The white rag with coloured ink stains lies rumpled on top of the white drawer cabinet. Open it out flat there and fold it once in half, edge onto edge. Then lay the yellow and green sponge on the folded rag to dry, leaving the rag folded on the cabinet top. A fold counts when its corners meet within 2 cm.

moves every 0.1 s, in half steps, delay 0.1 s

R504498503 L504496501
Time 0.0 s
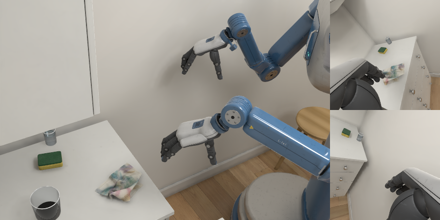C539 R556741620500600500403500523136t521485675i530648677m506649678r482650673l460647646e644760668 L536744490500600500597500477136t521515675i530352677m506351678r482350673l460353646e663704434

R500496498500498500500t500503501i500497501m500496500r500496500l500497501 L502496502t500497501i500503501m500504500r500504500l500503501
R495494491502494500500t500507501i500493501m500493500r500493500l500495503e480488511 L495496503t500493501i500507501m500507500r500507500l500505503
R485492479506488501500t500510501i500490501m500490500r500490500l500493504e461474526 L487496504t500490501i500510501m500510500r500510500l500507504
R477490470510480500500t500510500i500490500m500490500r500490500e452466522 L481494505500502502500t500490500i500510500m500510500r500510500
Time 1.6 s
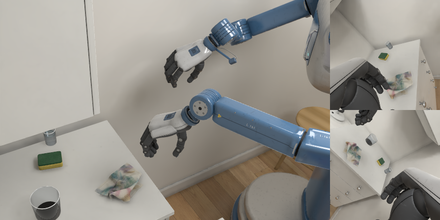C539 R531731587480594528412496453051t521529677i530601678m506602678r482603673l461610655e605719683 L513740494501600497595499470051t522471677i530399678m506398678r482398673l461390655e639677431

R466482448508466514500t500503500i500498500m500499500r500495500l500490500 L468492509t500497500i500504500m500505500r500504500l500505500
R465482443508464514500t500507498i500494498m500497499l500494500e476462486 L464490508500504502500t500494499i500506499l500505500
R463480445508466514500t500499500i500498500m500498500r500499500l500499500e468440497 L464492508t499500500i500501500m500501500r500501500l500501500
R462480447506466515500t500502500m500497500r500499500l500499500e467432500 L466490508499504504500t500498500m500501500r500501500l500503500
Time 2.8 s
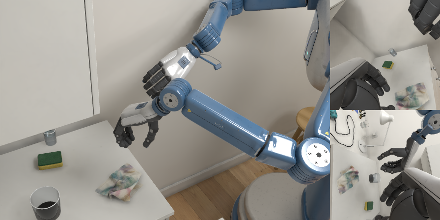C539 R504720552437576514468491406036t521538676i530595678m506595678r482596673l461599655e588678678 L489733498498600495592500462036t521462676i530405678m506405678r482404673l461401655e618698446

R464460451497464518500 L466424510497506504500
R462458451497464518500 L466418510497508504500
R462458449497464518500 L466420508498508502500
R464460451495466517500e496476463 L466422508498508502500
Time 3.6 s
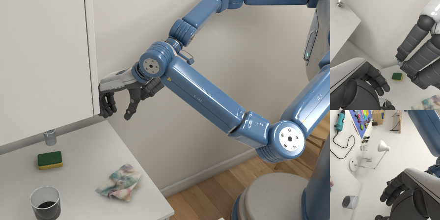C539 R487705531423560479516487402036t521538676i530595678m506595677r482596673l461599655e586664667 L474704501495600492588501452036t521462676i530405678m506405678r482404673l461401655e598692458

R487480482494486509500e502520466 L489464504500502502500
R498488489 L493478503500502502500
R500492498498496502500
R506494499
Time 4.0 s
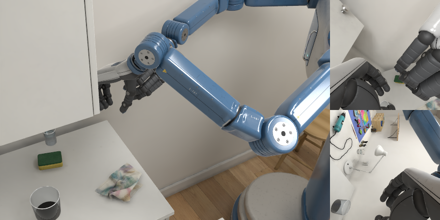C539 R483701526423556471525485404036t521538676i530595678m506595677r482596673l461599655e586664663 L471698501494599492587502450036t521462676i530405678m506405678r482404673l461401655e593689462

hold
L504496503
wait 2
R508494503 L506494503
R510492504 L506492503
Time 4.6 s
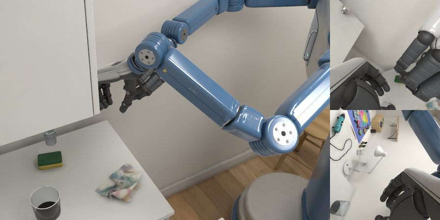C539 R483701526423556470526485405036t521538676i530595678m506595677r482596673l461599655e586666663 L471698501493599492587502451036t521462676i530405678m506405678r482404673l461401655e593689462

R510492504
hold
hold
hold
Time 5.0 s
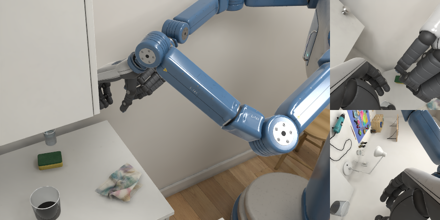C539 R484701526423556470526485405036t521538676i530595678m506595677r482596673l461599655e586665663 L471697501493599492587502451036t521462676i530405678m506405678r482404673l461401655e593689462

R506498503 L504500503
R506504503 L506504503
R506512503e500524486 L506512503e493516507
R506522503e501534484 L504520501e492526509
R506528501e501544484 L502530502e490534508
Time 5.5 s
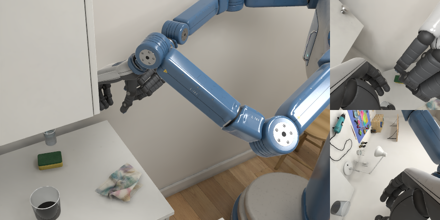C539 R484702526423556470526485405036t521538676i530595678m506595677r482596673l461599655e586666663 L471699502493599492587502451036t521462676i530405678m506405678r482404673l461401655e593690462

R504534501e500550486 L502534502e492538509
R506544503e500558486 L504542503e493546507
R506548503e502562486 L504548501e495550507
R508546503e502562486 L504546501e495548507
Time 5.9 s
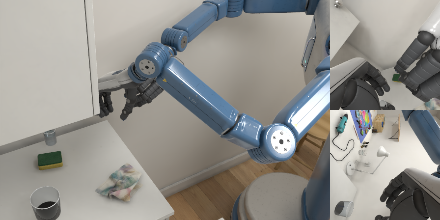C539 R484711526423556470526484405036t521538676i530595678m506595677r482596673l461599655e586674663 L471707502493599492587502451036t521462676i530405678m506405678r482404673l461401655e593698462

R506538501e500558486 L504540503e492544509
R506538503e500556486 L504538503e492544509
R506540503e500556486 L504540503e492544509
R506538503e500554486 L504536503e492542509
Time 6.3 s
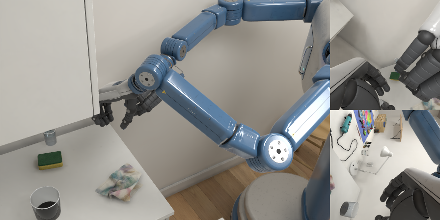C539 R484721526423556470526485405036t521538676i530595678m506595677r482596673l461599655e586683663 L471717502493599492587502451036t521462676i530405678m506405678r482404673l461401655e594708462

R506534501e500552486 L504534501e492540509
R506532501e500550486 L504532501e492540509
R506532501e500552486 L504534501e492540509
R506534503e500552486 L504534503e493540507
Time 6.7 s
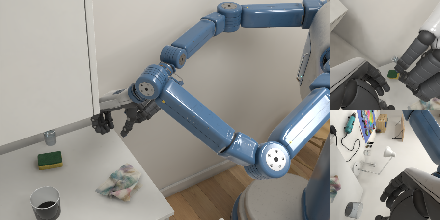C539 R484729526423556470526485405036t521538676i530595678m506595677r482596673l461599655e586692663 L471726501493599492587502451036t521462676i530405678m506405678r482404673l461401655e594716462

R506540503e500556486 L504540503e493544507
R506542503e500558486 L504542503e492548509
R506540501e500558486 L504540503e492546509
R506536501e500554486 L502536500e492544509
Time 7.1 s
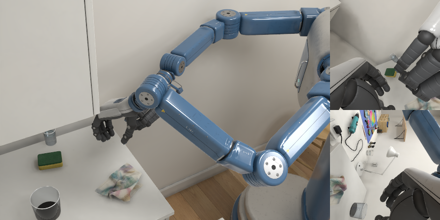C539 R484738526423556470526485405036t521538676i530595678m506595677r482596673l461599655e586701663 L471735502493599492587502451036t521462676i530405678m506405678r482404673l461401655e594725462

R506538501e500556486 L504540501e493544507
R506542503e500558486 L504542503e495546507
R506538503e500554488 L504538503e493542507
R504536503e500554488 L502536502e492544509
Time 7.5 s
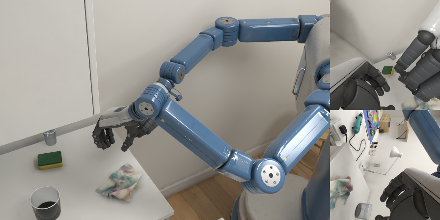C539 R484747526423556470526485405036t521538676i530595678m506595677r482596673l461599655e586710663 L471744502493599492587502451036t521462676i530405678m506405678r482404673l461401655e594734462

R506538503e500556486 L504538501e492546509
R506538501e500554486 L504538501e495544507
R506538501e500552486 L504538501e495542507
R506534501e500550486 L504536503e493540507
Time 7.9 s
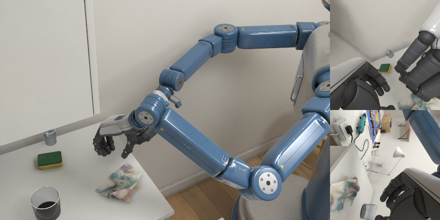C539 R484756526423556470526485405036t521538676i530595678m506595677r482596673l461599655e586719663 L471753502493599492587502451036t521462676i530405678m506405678r482404673l461401655e593743462

R506536503e500552488 L502536502e493542507
R504540503e500558488 L502540500e493546507
R504542503e502560488 L504542501e493548507
R504542501e502558488 L504542503e495548507
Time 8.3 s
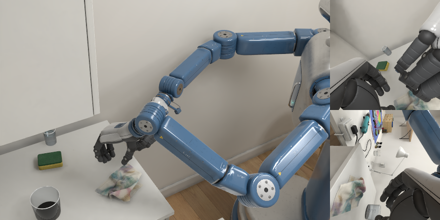C539 R484765527423556470526485405036t521538676i530595678m506595677r482596673l461599655e586727663 L471761502493599492587502451036t521462676i530405678m506405678r482404673l461401655e593752462

R506538501e502554488 L504538503e493546507
R506540501e502556488 L502538502e493546507
R506538503e500556488 L502538500e492546509
R504532503e500550488 L502532500e492542509
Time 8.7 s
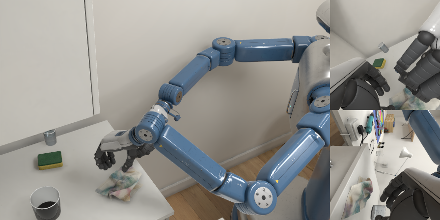C539 R484774526423556470526485405036t521538676i530595678m506595677r482596673l461599655e586737663 L471771502493599492587502451036t521462676i530405678m506405678r482404673l461401655e593761462

R504524503e500542488 L504524503e492536509
R506516501e500534488 L504516503e493526507
R506506501e500524488 L504508501e493514507
Re500518486
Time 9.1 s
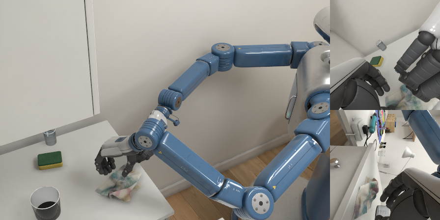C539 R484780526423556470526485405036t521538676i530595678m506595677r482596673l461599655e586744663 L471777502493599492587502451036t521462676i530405678m506405678r482404673l461401655e593768462

hold
hold
L502498502
hold
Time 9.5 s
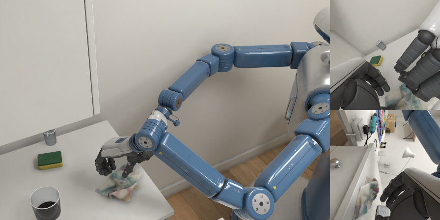C539 R484780526423556470526485405036t521538676i530595678m506595677r482596673l461599655e586744663 L472777501493599492587502451036t521462676i530405678m506405678r482404673l461401655e593769462

R502500500502502500500 L498500500t500498500i500502500m500502500r500503500l500503500
R498506498503502496500 L487506494502502498500i500501500m500501500
R495512493506502491500 L470516485507506495500t501491498i500505499m500502499r500502500
R488526488507504485500 L451532477510510492500t500499500i500501500m500501500
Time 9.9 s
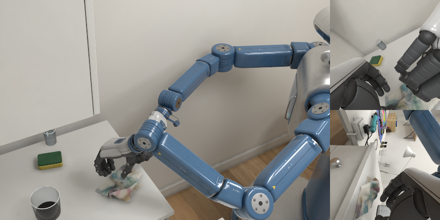C539 R484781526423557471525485404036t521538676i530595678m506595677r482596673l461599655e586744661 L470778501494600493587502450034t522461676i530406678m506406678r482406673l460403655e592769463

R484534485507504485500 L447546477510510492500t500497500i500502500
R490538490506504489500 L462552483507506495500t499505502i500499501m500499501
R498534498503502494500 L481550493502502498500t499500500i500501500m499500500
R506530501 L496542499t500501500i500499500m500501500
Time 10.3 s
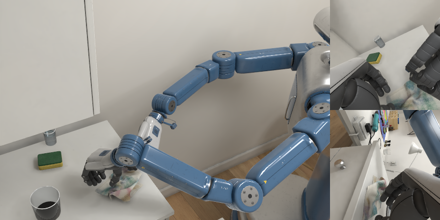C539 R480789523429566476522488403036t521538676i530595678m506595677r482596673l461599655e587747651 L460787497500600500583500445030t522458676i530408678m506406678r482407673l460404655e585768471

R506526503 L504534503
R504518503 L504524501
R504512503 L502512500
hold
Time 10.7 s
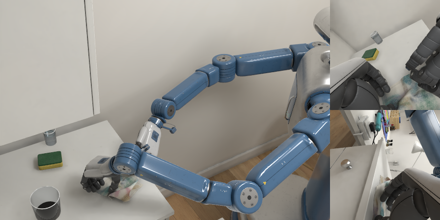C539 R480795524430567476521488403036t521538676i530595678m506595677r482596673l461599655e588751650 L459795496500600500583500445030t522459676i530408678m506407678r482407673l460404655e586771471

hold
Lt500501500
Rt502499501 Lt500501501
hold
Rt503499501
hold
R502500502 L502500500
R502504502 L502502500
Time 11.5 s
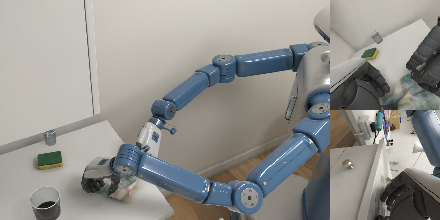C539 R481796523429567476521488403035t520538677i530595678m506595677r482596673l461599655e588751650 L459796496500600500583500445031t521459677i530407678m506407678r482407673l460404655e586771471

R504506503t504498500 L504504501
L504504503t499501500
R502506502
Rt505498501 Lt500502500
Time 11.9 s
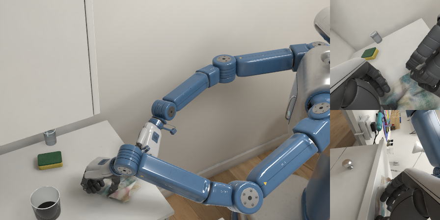C539 R481796523429566476521488403035t519538676i529595678m506595677r482596673l461599655e588752650 L460796496500600500583500445030t521459677i530407678m506407678r482407673l460404655e586771471

Rt506498501i501501500
Rt503501500i501498500m500498500r500498500l500498500 Lt500497500i500503500m500503500r500503500l501503500
R502506502500502498500t503506499i500497500m500499500r500495500l500495500 Lt500495500i500505500m500505500r500505500l501505500
Rt503517496i500492498m500497499 Li500505500m500505500r500505500l500505500
R502506502500502498500t504527492i500486496m500494498r500497500 Lt500495500i500505500m500505500r500505500l500505500
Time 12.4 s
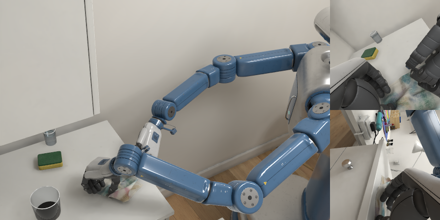C539 R481796523429567476521488403031t520541676i529594678m506594677r482592673l460595655e588752649 L460796496500600499583500445024t521456677i530411678m506411678r482411673l461408655e586771471

R501504504498504500500t503525492i500485496m500493498r500498500l500498500 Lt500496500i500505500m500505500r500505500l500505500
R501504506498504500500i500487497m500494499r500498500l500498500 Lt500496500i500505500m500505500r500505500l500505500
R501504506496504497500t500502500i500494499r500497500l500497500 L502504502t500495500i500505500m500505500r500505500l500505500
R501502506496504497500t500503500i500492498m500497500r500496500l501496500 Lt500495500i500505500m500505500r500505500l500505500
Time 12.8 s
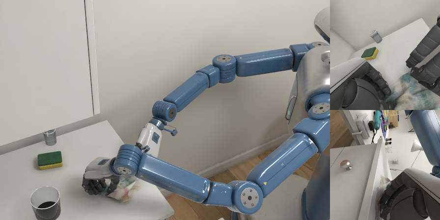C539 R481796523429567476519485403000t523567668i529584675m506586675r482589673l460592655e588752650 L460796496500600499583500445013t521452677i530417678m506417678r482417673l461414655e586771471

R501502506496504499500t500499501i500494499r500496500l501496500 Lt500495500i500506500m500505500r500505500l500505500
R501502504494506499500t501506499i500491498m500496500r500497500l500496500e500502498 Lt500495500i500506500m500505500r500505500l500505500
R501502504494506497500t500502500i500493499m500498500r500497500 Lt500495500i500506500m500505500r500505500l500505500
R501502504492506497500t501508497i500490497m500497499r500497500l500497500 L502504502t500495500i500506500m500505500r500505500l500505500
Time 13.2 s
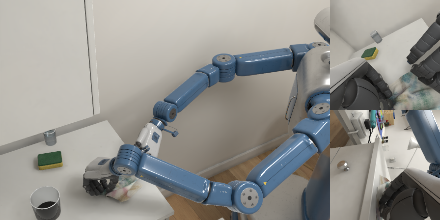C539 R481796523430567476515480403000t523566670i529582676m506583675r482585673l461587655e587752651 L460796496500600499583500445001t521446677i530424679m506424678r482423673l461421655e586772471

R501502504492508497500t500504499i500492498m500498500r500497500l500497500 Lt500499500i500506499m500506500r500505500l500505500
R501502504492508497500t501509497i500490497m500497500 L502504502t501494498m500503498r500504500l501504500
Rt501510496i500489497m500497500r500498500 Lt502480494i499510496m500506497
R501502504498502500500t502512495i500488496m500497499r500498500l500498500 Lt503469489i498516494m501508496
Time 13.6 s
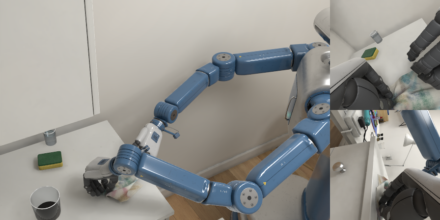C539 R481796524430567475510475404000t523567670i529581676m506579675r482581673l461584655e587751653 L459796496500600499583500445000t521447678i530428679m506426679r482429673l461427655e585772472

R504498503i500487495m500497499r500498500 L504500503t504464485i498519492m501509495
R504490503500502502500t502512495r500498500l500498500 L504492503500502502500t504466486
R504476501497500504500t498485506i500502501m500503503r500498500l500498500 L504478501497502504500m500507496
R508454501495500505500t498489506i500499501m500501503r500495500l500495500 L506456499493502505500
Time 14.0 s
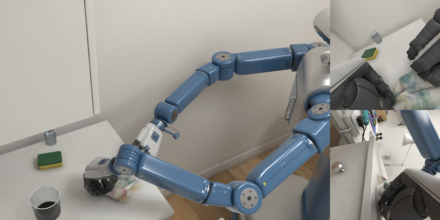C539 R480796524430567475509474404000t523567671i530581677m506577675r482579673l461582655e587751654 L459796496500600499583500444000t521443677i531426679m506429677r482430673l461427655e586772471

R512446500495500505500i500499501m500499502 L508444499493502505500
R510454500495500505500t500501502i500497501m500496501e498484498 L508452501495502505500
R508474501t500503500i500496500m500496500e501494496 L506472501495500503500
R506486503i500495500m500496500e501504494 L502490500
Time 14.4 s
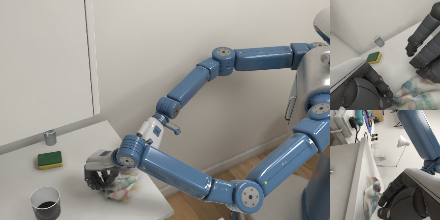C539 R481786523428563472511471405000t521558677i530579678m506576678r482574673l460577655e586746656 L460787496496600495582501443000t520442677i531427679m505429677r482430673l461427655e586769470

Rt501504499i500498499m500499499e501514492 L502496502
Rt502515495i499493497m500497498 Le495496505
R506498501t503526490i499487495m500494497
Rt502522492i499488496m500495498
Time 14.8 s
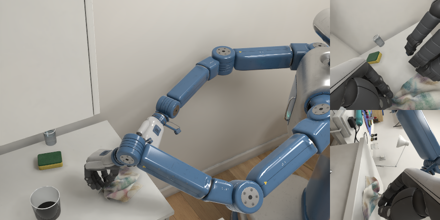C539 R481786523428563472511471405000t521562676i530577678m506574677r482574673l461577655e586745657 L460787496496600494582500443000t520442677i531427679m505429677r482430673l461427655e585769470

Rt502512495i499492497m500497499
Rt501504498i500496498m500499500
Rt500498500i500499500m500500501
hold
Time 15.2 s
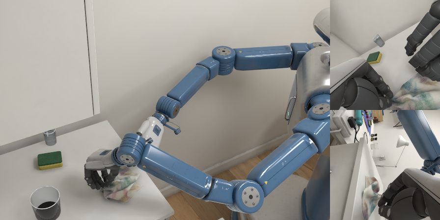C539 R481786523428563472511471405000t521562675i530577678m505573677r482574673l460577655e586745657 L460786496496600494582500443000t520441676i531427679m505428677r482430673l461427655e586768469

Ri500499500
R506496501500498502500t500494500i500504500m500506500r499506500l500506501
R504500499502496502500t500482501i500514501m500512500r500515500l499516501
R504504499504494501500t500475501i500518501m500517500r500521501l499521500 L502498500
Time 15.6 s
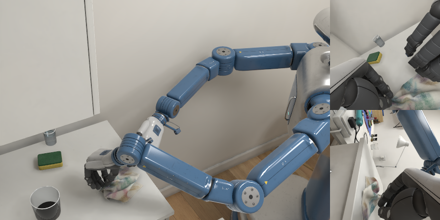C539 R481786523427563472512471405000t521558676i530580678m505577678r482578673l460581656e586745657 L460786496496600494582500443000t520441676i531427679m505428677r482430673l461427655e586768470

R505508497506490501500i500516500m500515500r501513500l501512499 L502500500
R503508494506488503500t500490500m500513500r500510500l501510499 L504502501
R503510492506488501500i500503499 L504500503
R503508492506488501500l500504500 L504500503
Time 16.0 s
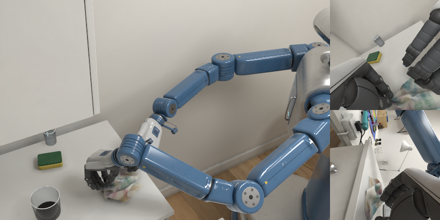C539 R481788521429563469519475405040t521535677i530598679m505596678r482597673l461600655e587752654 L460787495496600494582500443000t520441676i531427679m505428677r482430673l461427655e586768469

R503508494506488503500e507518459
R503514496504490503500e506512463 L502500500
R505514497504494503500e505510468
R504518501502498500500e505514472
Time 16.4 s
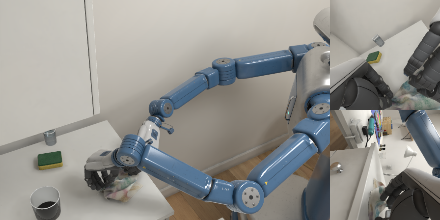C539 R481791519431564465527479406042t521534677i530598678m505598678r482599673l461602655e588755649 L460788495496600494582500443000t520441676i531427679m505428677r482430673l461427655e586768469

R504516501
R504512503500500500500 L504496503
R504508503
R505504505500498500500t502500500 L503498505500502500500
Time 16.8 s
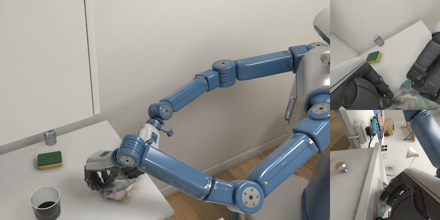C539 R481795519431564465528479406042t519535676i530598678m505598678r482599673l461602655e589757647 L460788496496600494582500443000t520441676i531427679m505428677r482430673l461427655e586768469

R507502509500496498500e500500486 L502498511500504500500
R509500518501492494500t504499500e501498492 L503500521500506500500
R512498524503490492500t506498501e501496494 L503498529500508500500
R515498529504488490500e499496492 L504498533500510500500
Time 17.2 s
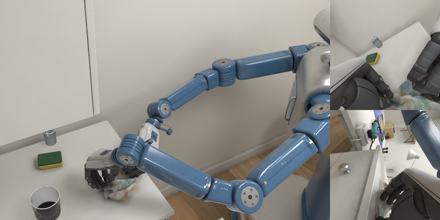C539 R482795521434565463532480407040t518537676i530598678m505598678r482599673l461602655e588756648 L460788498496600494581500441000t520441676i531427679m505428677r482430673l461427655e585769470

R515498531504486489500t507496501e500492486 L504498533500510500500
R515498531504486489500t507496501e502494486 L504500533500510500500
R515500529504486489500t508495501e501492480 L504502533500510500500
R514500527504488490500 L504502533500510500500
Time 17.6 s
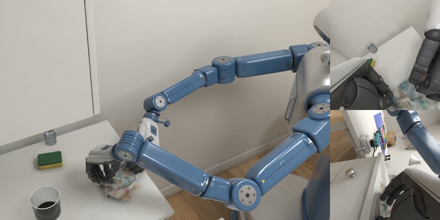C539 R485795526442570459540480410039t519537676i530598678m505598678r482599673l461602655e588754650 L460788505495600494576500435000t520441676i531427679m505428677r482430673l461427655e584769472

R514500527504490490500t508494502 L503500529500510500500
R512502522503492492500t508494502 L502498523500508500500
R509502516503494494500t509493502 L504498515
L503496507502502500500
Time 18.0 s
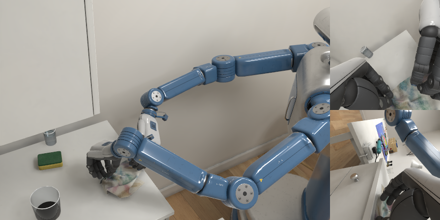C539 R487795530448573456546481413040t519537677i530598678m505598678r482599673l461602655e588752651 L461789510495600494572500430000t520441676i531427679m505428677r482430673l461427655e582770475

hold
Rt509493501 L502496500
Rt510493501
R503504505
R503494505t510492501
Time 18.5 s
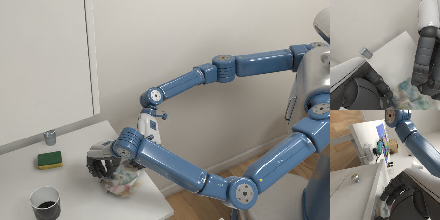C539 R487794531449574456546481413040t520536677i530598678m505598678r482599673l461602655e588752650 L461789511495600495571500430000t520441676i531427679m505428677r482430673l461427655e582770475

R503486507502500498500t510492501
R501486508509502506500
R499490508516502513500t504496500
R501498508516500513500t500499500 L504496503
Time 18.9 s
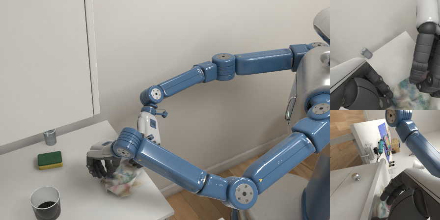C539 R486793532447575460546486412047t529529677i530598678m505598678r482599673l461602655e587750651 L461789511495600495571500430000t520441676i531427679m505428677r482430673l461427655e582770475

R503504507512500510500t496503500
R503512505t493505499
R504512503t494505499
R504508503
